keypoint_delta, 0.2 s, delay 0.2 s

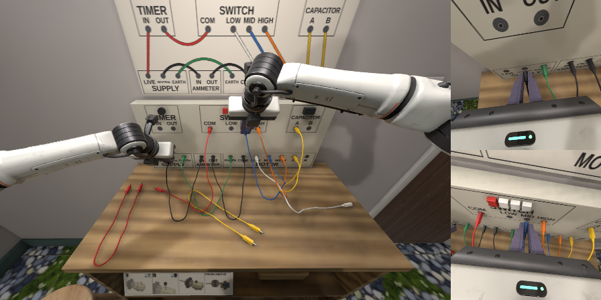R 72 248 483, -1 77 64, 100 1 0, 12. L -232 383 480, -1 77 64, 100 0 1, 12. Base. Head 1 35. Camera 1324, 0 57 82, 100 0 0

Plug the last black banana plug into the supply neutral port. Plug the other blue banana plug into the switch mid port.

R500501514512500502488500502 L499501514488499500512499500 B500500500
